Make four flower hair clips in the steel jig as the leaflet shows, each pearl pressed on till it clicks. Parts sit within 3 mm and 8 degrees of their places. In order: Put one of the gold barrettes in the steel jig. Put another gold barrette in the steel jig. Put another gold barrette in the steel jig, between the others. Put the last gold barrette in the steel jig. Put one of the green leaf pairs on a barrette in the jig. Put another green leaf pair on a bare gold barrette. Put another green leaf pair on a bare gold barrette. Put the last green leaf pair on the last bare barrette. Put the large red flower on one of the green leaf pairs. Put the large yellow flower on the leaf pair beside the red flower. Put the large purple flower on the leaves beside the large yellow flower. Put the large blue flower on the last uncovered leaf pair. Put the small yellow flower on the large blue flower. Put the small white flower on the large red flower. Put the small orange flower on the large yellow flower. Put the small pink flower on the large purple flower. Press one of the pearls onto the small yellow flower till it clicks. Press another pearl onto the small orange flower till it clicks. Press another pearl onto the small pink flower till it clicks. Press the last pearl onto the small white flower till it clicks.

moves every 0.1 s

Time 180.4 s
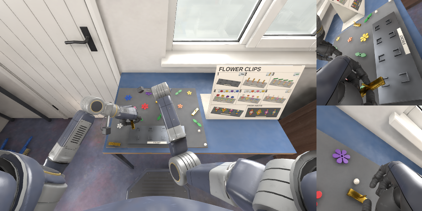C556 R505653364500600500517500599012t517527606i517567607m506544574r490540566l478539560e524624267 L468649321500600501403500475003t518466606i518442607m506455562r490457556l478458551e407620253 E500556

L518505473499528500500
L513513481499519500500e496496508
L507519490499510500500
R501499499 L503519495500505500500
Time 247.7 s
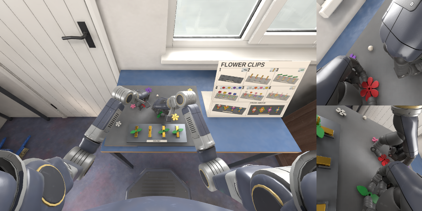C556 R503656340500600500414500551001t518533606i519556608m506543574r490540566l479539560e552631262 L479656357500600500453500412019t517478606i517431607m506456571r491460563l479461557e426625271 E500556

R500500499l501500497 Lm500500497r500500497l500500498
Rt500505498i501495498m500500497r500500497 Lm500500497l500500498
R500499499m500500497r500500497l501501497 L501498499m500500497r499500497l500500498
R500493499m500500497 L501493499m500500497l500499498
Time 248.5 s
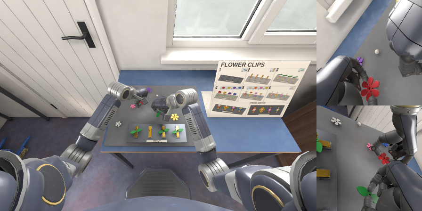C556 R501647337500600500419500559001t517534606i519556608m506543566r490540559l479540553e551631261 L477647356500600500452500412019t517478607i517431608m506456565r490459557l479459553e423623273 E500556

R481484459500528499500 L472482490500503500500
R479493455500532500500 L476490491m500499499r500499499l500499499
R480500457500531501500m500501498r500501499l500501499 L485497494
R486502468500524501500 L494500498500501500500
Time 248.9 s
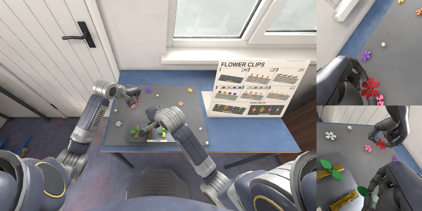C556 R492643319500600500453500588001t517534606i519556608m506544564r490541557l479540552e553633250 L467642354500600501450501413019t517478607i517431608m506455563r490458556l478458551e421624270 E500556

R492502481500516500500 Lr499498500
R496502491500508500500t501505498r499501499l500501499 L500500500
hold
R500500498
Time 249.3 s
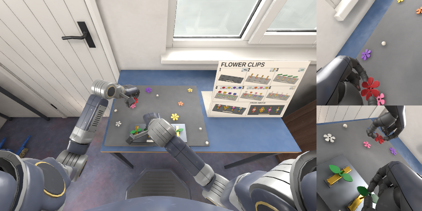C556 R490644314500600501467499594001t518534606i519556608m506544563r490542556l478541551e553633248 L466642353500600501449501414019t517478607i517431608m506455563r490457556l478458551e421624269 E500556

hold
hold
hold
R501502499500502500500
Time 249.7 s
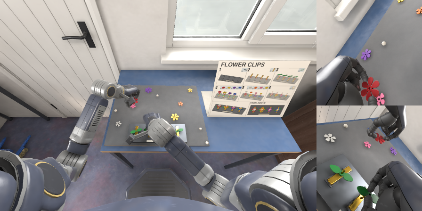C556 R490644313500600500467499594001t518534606i519556608m506544563r490542556l478542551e553633248 L466642353500600501449501414019t517478607i517431608m506455563r490457556l478458551e421624269 E500556

R501504499500504500500
R501505499
R501506499
R501507499
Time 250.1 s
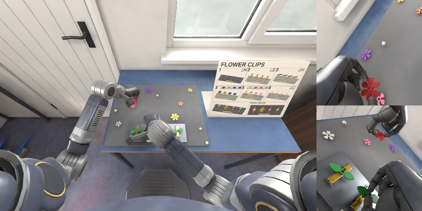C556 R490647313500600500470500595001t518534606i519556608m506544563r490542556l478542551e554633247 L466642353500600501449501414019t517478607i517431608m506455563r490457556l478458551e421624269 E500556

R500508499
R500509499
R500509500
R501507500
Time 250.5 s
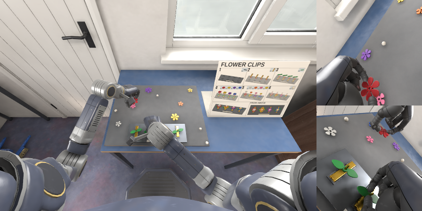C556 R490651313500600500470500595001t518534606i519556608m506544563r490542556l478542551e554633245 L466642353500600501449501414019t517478607i517431608m506455563r490457556l478458551e421624269 E500556

R501504499
hold
hold
hold
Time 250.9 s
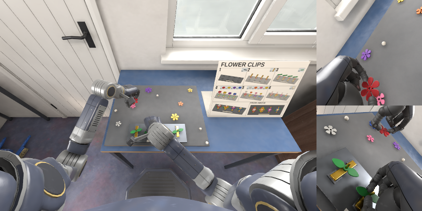C556 R490652313500600500470500595001t518534606i519556608m506544563r490542556l478542551e555633244 L466642353500600501449501414019t517478607i517431608m506455563r490457556l478458551e421624269 E500556

Rt500502499i500498499
Rt500501500i500499500
Rt500498500i500502500
Rt500496501i500503500
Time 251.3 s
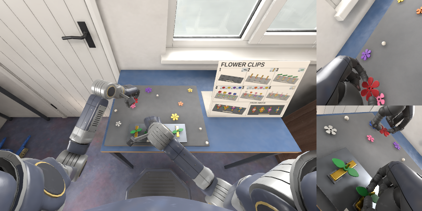C556 R490652313500600500470500595002t518534607i518557608m506544563r490542556l478542551e555633244 L466642353500600501449501414019t517478607i517431608m506455563r490457556l478458551e421624269 E500556

Rt500495501i500504500
Rt500494501i499508500m500499503r500499502l500499501
Rt500498499m500499506r500498506l501497503
Rm500499508r500499505l501498505
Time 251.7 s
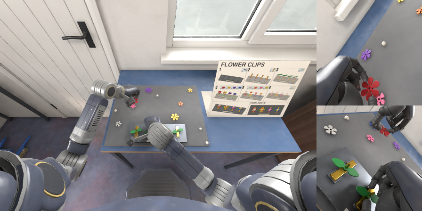C556 R490652313500600500470500595011t518528607i518565608m506543567r490540559l478539553e555633244 L466642353500600501449501414019t517478607i517431608m506455563r490457556l478458551e421624269 E500556

Rm500500506
Rm500500505r500500502l500500502
Rm500500503r500500502l500501503
Rm500500503
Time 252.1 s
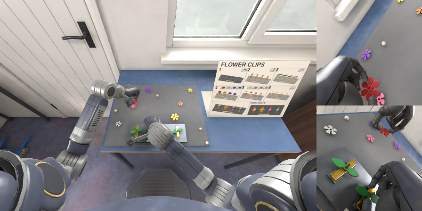C556 R490652313500600500470500595011t518528606i518566608m506543573r490541563l478539557e555633244 L466642353500600501449501414019t517478607i517431608m506455563r490457556l478458551e421624269 E500556

R500497500r500500502l500500503
R500493499r500500502
R501487499r500500502 L501500495
R501482500r500500502l501500501 L502500488
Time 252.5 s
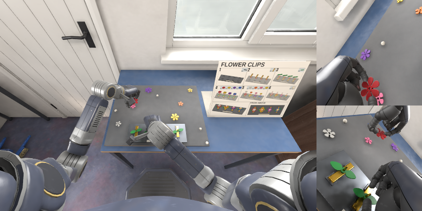C556 R490648313500600500470500595011t518528606i518566608m506543574r490541565l478539559e554633246 L466642352500600501449501414019t517478607i517431608m506455563r490457556l478458551e421624268 E500556

R501485499 L502499487
R500493499 L502499492e508504495
R500498499 Le512504498
R502499500500499500500t499496500i499504499 L501500496e515505496
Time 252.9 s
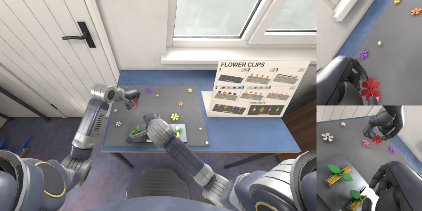C556 R490645313500600500470500595011t518528606i518566608m506543574r490541566l479539560e553633248 L467642349500600501449501414019t517478607i517431608m506455563r490457556l478458551e425627265 E500556

R509495505500494500500t498489501i498511499 L503500479499499500500e522511481
R517492510500488500500 L506499460500496500500
R527494516500480500500i499507500 L508500451500489501500
R534498521500475500500t500497500 L508500449500481501500
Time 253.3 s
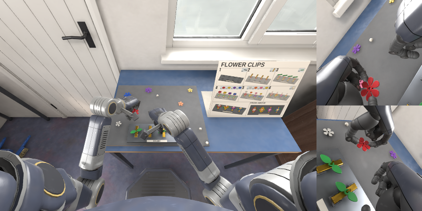C556 R499643319500600500449500586027t516518607i516577607m506543574r490541566l479539560e554633246 L469642332500600501460500408019t517478607i517431608m506455563r489457556l478458551e438632250 E500556

R538499524500473500500 L508501451500474500500
R538499525500472500500 L507503454499472500500e551486433
R537501525500471500500 L504503464499478501500
R535504524500472500500 L502502477500486501500
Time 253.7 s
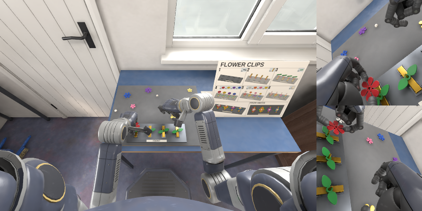C556 R515643331500600500418500557028t516517607i516577608m506543574r490541566l479539560e552632254 L471644315500600500495500400019t517478607i517431608m506455563r489457556l478458551e460628222 E500556

R528511519500478500500 L501501489500493500500
R520518513501484500500
R511518506501491500500
R504514501
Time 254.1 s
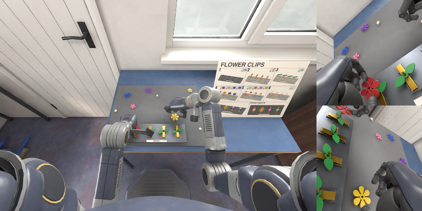C556 R523650336499600500408499539028t516517607i516577608m506543574r490541566l479539560e553631260 L471644313500600500499500400019t517478607i517431608m506455563r489457556l478458551e462626217 E500556

R500508499
L500500499t499496498
hold
hold
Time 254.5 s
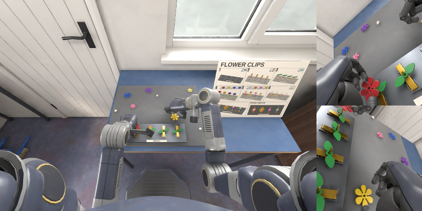C556 R523652336500600500408500539028t516517607i516577608m506543574r490541566l479539560e553631260 L471644313500600500498500400019t517477607i517431608m506455563r489457556l478458551e462626218 E500556

R500503499 L500502498500501500500
R500507499 L499504498500503500500
R499509499 L500505498
R499508499t501505499i501496500 L500505499
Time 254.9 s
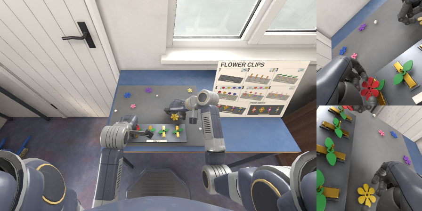C556 R523655336500600500408500539028t516517607i516577608m506543574r490541566l479539560e553632258 L471646313500600500496500400019t517477607i517431608m506455563r489457556l478458551e462625216 E500556

R500506499t501506499i501495500 L500506499
R500503499 L500507499
Rt500503500i500495500 L500507499
Ri500495500 L500506499
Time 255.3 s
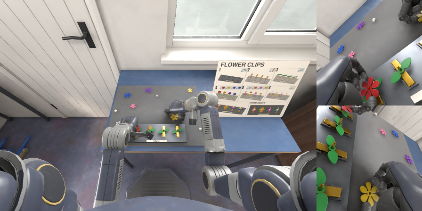C556 R523656336500600500408500539019t517522606i517571608m506543574r490541566l479539560e553632258 L471649313500600500496500400019t517477607i517431608m506455563r489457556l478458551e463624215 E500556

Rt499497500i499500500 L500504499
Rt499499499i500499499m500500499r500500499l500500499 L500502499
Rt500502499i501497498m500500497r500500497l500500497
Rt501505499i501494498l501500497
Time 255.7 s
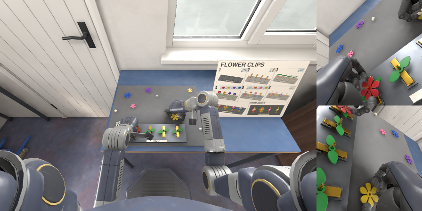C556 R523656336500600500408500539019t516522606i517570607m506543573r490541564l479539558e553632258 L471650313500600500496500400019t517477607i517431608m506455563r489457556l478458551e463623214 E500556

Rm500500497r500500497
Rm500500497r500500497l501501498
Rt500504499m500500497l500500498
Rt500503499m500500497r500500497l500500498
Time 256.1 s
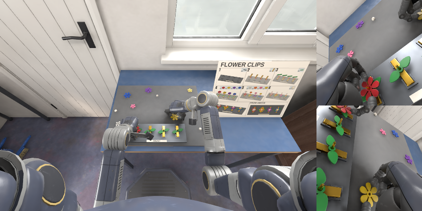C556 R523656336500600500408500539018t517523606i517569607m506543569r490540561l479540555e553632258 L471650313500600500496500400019t517477607i517431608m506455563r489457556l478458551e463623214 E500556

R500499500i500496499m500500497r500501497l500500498 Lt500497498i501504499
R500493500 Lt500499500i500501500
R500485499 Lt500501500i500499500
R500478499t499502499m500501499r500501499l500501499 Lt500503500i500498500
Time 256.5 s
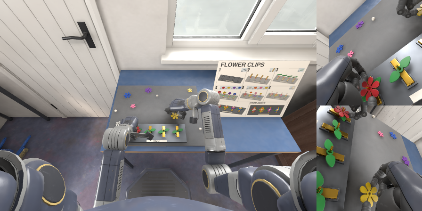C556 R523652336500600500408500539018t517523606i517569607m506543567r490541558l479540554e553631259 L471650313500600500496500400020t517478607i517430608m506455563r489457556l478458551e463623214 E500556

R499474498 Lt500504501i500497500
R493476495 Lt499505500i499495500
R485482490499501499500 Li499494500m500501505r500502503l501502503
R474490482499503499500 L499496499m500501506r500501503l500501503
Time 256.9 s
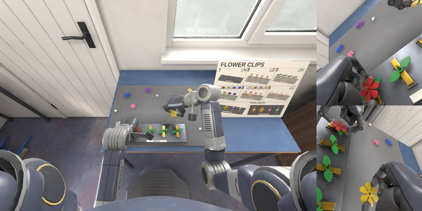C556 R518643333500600500408501540018t517523607i517569607m506544566r490542558l478541553e553631262 L471650313500600500496500400028t516483607i516424608m506456565r490458558l478459552e463623214 E500556

R465497476500504500500 L499492499m500499507r500502506l500501504
R460500472500505500500 L499487499i500500499m500500506r500501503l500501502
R459501472500505500500 L497485500m500500505r500500502l501502504
R459502472500504501500 L487487503500497500500m500501504r500500502
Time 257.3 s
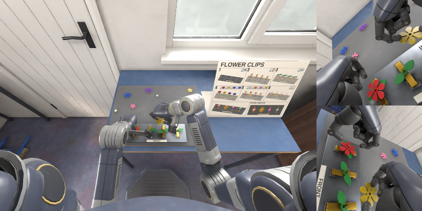C556 R501643321501600499412501547018t517523607i517569607m506544566r490542558l478541553e552632254 L470644313500600500496500400029t516483607i516423607m506456573r490459562l478461556e462625217 E500556

R462503474500504501500 L475490506500493500500l501501504
R472503480501503500500 L461494509500490500500r500500502l501500502
R482503487500502500500 L454498510500488500500r500500502
R491501493 L462499508500489500500
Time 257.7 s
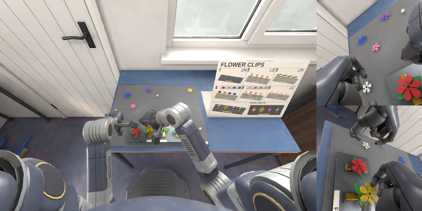C556 R490644314500600499414501550018t517523607i517569607m506544566r490542558l478541553e552633251 L453642318500600500512500401028t516483607i516424607m506456574r490459564l479461559e461628224 E500556

L475499505500493501500
L488500502500497501500r500501501
L497500499
hold
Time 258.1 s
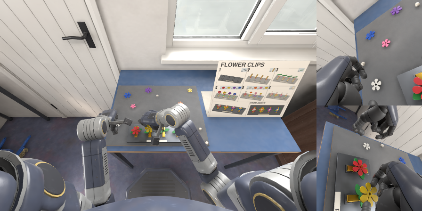C556 R489644313500600499414500550018t517523607i517569607m506544566r490542558l478541553e552633250 L448642319500600500517500401028t516483607i516424607m506456574r490460566l479461559e460629226 E500556

hold
R500503500
R501505500
R501506499
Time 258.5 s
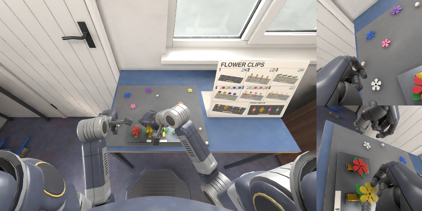C556 R490646314500600499414500550018t517523607i517569607m506544566r490542558l478541553e552633250 L448642319500600500517500401028t516483607i516424607m506456574r490460566l479461559e461629226 E500556

R500505499
R500506499
R500507499
R500507499
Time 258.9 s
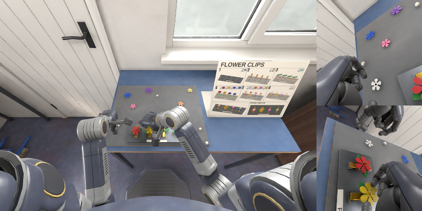C556 R490649314500600499414500550018t517523607i517569607m506544566r490542558l478541553e553633248 L448642319500600500517500401028t516483607i516424607m506456574r490460566l479461559e461629226 E500556

R500506499
R501504499
R501502499
hold
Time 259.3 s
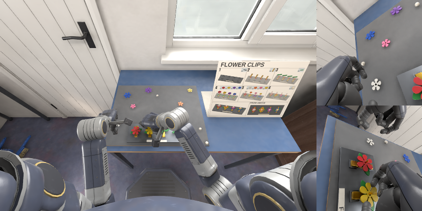C556 R490650314500600499414500550018t517523607i517569607m506544566r490542558l478541553e553633247 L448642319500600500517500401028t516483607i516424607m506456574r490460566l479461559e461629226 E500556

hold
Rt499501499i500498500 L500500508500504500500
Rt501500500i500499500 L501500518500510500500
Rt500498500i500501500 L502500532500517500500
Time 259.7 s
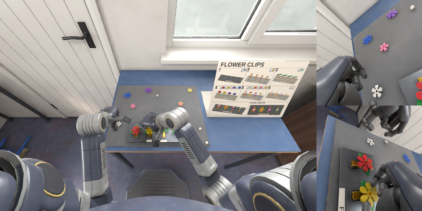C556 R490650314500600499414500550018t516523606i517570608m506544566r490542558l478541553e553633247 L449642323500600500509500400028t516483607i516424607m506456574r490460566l479461559e456631231 E500556

Rt500497500i500503499 L503499544500524500500
Rt499495501i499504500 L502499549500528499500
R500499499t497494501i499507500m500500502r500500502l500500502 L502499551501529499500e447492555
R500495499t499496500m500499505r500498503l501498503 L503499551501529499500
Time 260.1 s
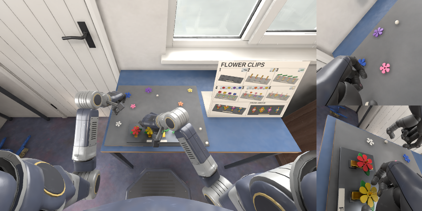C556 R490650313500600499414501550027t515517607i516575607m506544567r490542559l478541554e553633247 L450643347499600499464499407028t516483607i516424607m506456574r490460566l479461559e434631255 E500556

R500491499m500500506r500497504l501498503 L503499550501529500500
R500487499t501500499i500501500m500500505r500498504l501499503 L504500551501529499500
R500485502m500500504r500500502l500500502 L504503550501527499500
R500486514500503500500r500500502l500500502 L503510541501522499500
